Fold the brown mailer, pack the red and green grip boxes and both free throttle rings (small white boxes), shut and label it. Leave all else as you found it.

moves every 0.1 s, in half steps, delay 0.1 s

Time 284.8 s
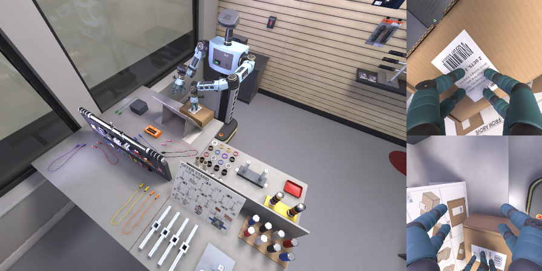C551 R452746565476593471560537571081t519451631i519548631m481548631r481452631e479740642 L490762534498600498516498401028t519522631i519478631m481478631r481522631e565688526

L505524503
L502522500
hold
L502504500
L504490501
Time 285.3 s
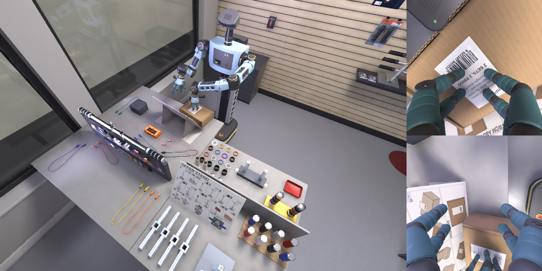C551 R453746566476593471560538571081t519451631i519548631m481548631r481452631e479739642 L491764535498600498516498401028t519522631i519478631m481478631r481522631e565689526

L514482513t500499500
L527480528
L530488533
L521502525
L510516510
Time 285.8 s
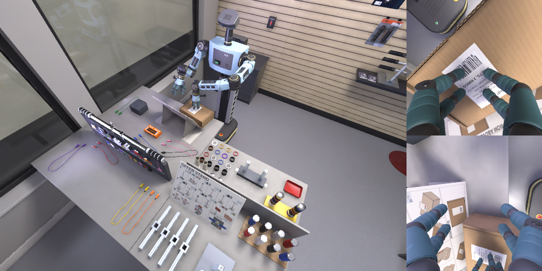C551 R452746565476593471560537571081t519451631i519548631m481548631r481452631e479740642 L494762538498600498516498401027t519522631i519478631m481478631r481522631e567688524

L503524503
L502522502
hold
L504502501
L504488501e500488498
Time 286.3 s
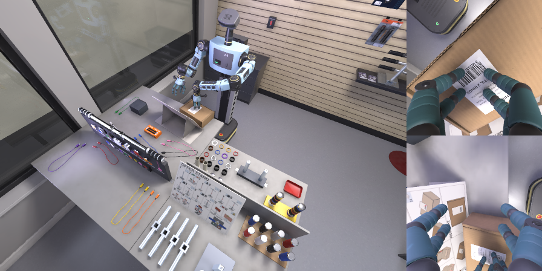C551 R453746566476593471560537571081t519451631i519548631m481548631r481452631e479739642 L495764540498600498516498401027t519522631i519478631m481478631r481522631e568689524

L514482513
L528478531
L531490535
L523504525
L510516510
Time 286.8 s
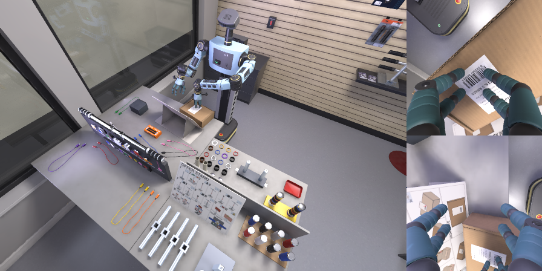C551 R452746565476593471560537571081t519451631i519548631m481548631r481452631e479739642 L497762543498600498516498401027t519521631i519478631m481478631r481522631e569687523

L503524503
L502522500
hold
Lt500501500
hold
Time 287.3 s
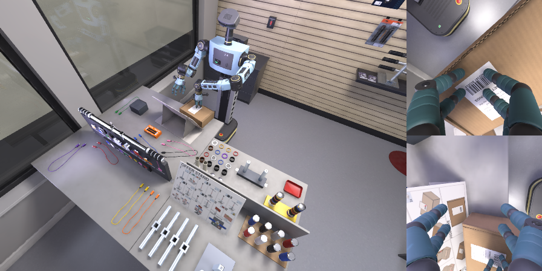C551 R453746566476593471560537571081t519451631i519548631m481548631r481452631e479739642 L499764544498600498516498401027t519522631i519478631m481478631r481522631e569688523

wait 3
Lt500500501
R503498497
Lr500499501
Lt500501501
hold
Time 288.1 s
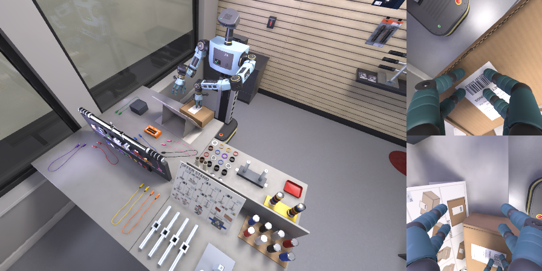C551 R453746565476593471560537571081t519451631i519548631m481548631r481452631e479739642 L499764544498600497516498401027t519522631i519478631m481478631r481522631e569688523

Lm500500501
hold
Lt500504500i500498500m500498501r500502500
L504498501t500517500i500486500m500484500r500515500
L504480501t500533499i500474500m500467499r500531499
L504456499t500536497i500476500m500462498r500535498
L509430498500498500500t500517498m500477498r500521498
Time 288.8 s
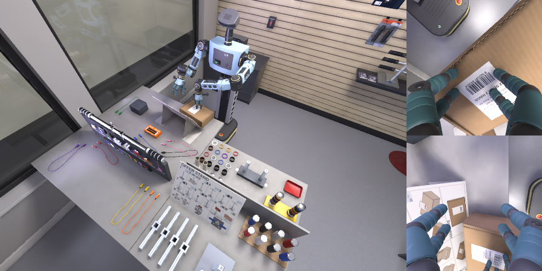C551 R453746565476593471560537571081t519451631i519548631m481548631r481452631e479739642 L499763544498600498516498401064t519544632i519463632m481460632r481540632e570688523

L523428487500490500500t500501500m500496499r500505499e527460481
L541438472500482500500t500493502m500505501r500496501
L556456457502474500500m500506501
L565468446502470498500
R502500500 L571476444502468498500
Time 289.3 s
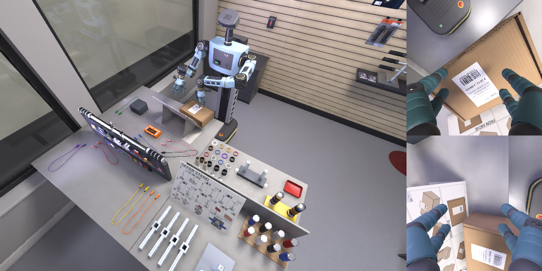C551 R453746565476593471560537571081t519451631i519548631m481548631r481452631e479740641 L505751540498600498526499403082t519550631i519452631m481450631r481550631e576681518

L571478444502466498500t500499500
L571480446500466498500
L571480446500466498500e573486483
L573480446500466498500e576486488
L573480444500466498500e573486491
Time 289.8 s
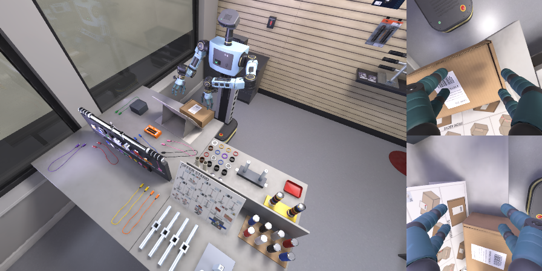C551 R453746565476593471560537571081t519451631i519548631m481548631r481452631e479740642 L519747528499600499548499412081t519549631i519452631m481451631r481549631e592679513

L573480444500466498500e573488495
L571480444500466498500e576488498
L571482446502466500500
L569482445502468500500
L561484452500472500500
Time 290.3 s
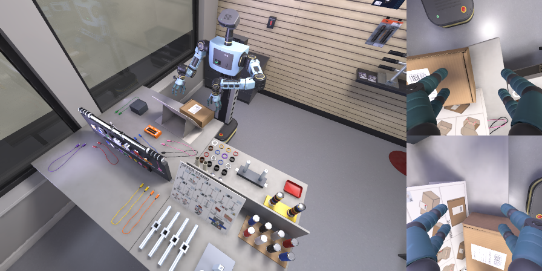C551 R453746565476593471560537571081t519451631i519548631m481548631r481452631e479740642 L533743516499600500567500426081t519549631i519452631m481451631r481549631e608677512

L551486462500476498500
L536490475500484498500
hold
hold
hold
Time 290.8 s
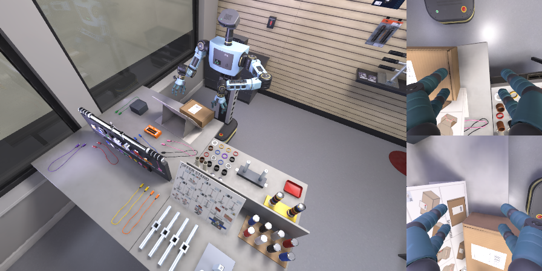C551 R453746565476593471560537571081t519451631i519548631m481548631r481452631e479740642 L541741510500600500576500435081t519549631i519452631m481451631r481549631e617676513

hold
hold
hold
L499498504
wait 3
L502498502
hold
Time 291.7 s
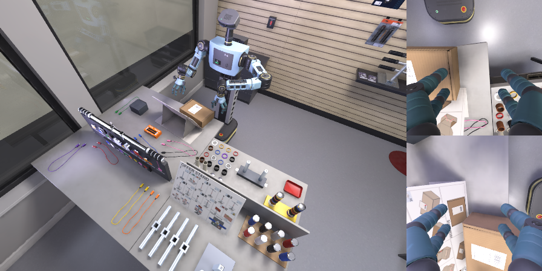C551 R453746565476593471560537571081t519451631i519548631m481548631r481452631e479740642 L541741510500600500576500436081t519549631i519452631m481451631r481549631e617676513

hold
hold
hold
hold
hold
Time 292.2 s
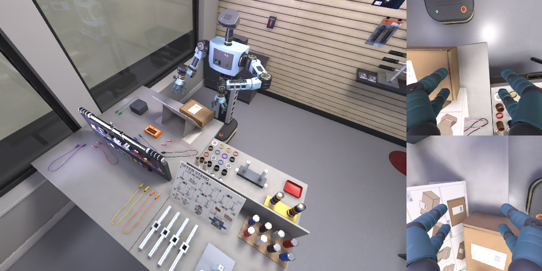C551 R453746565476593471560537571081t519451631i519548631m481548631r481452631e479740642 L541740510500600500576500436081t519549631i519452631m481451631r481549631e617676513

done
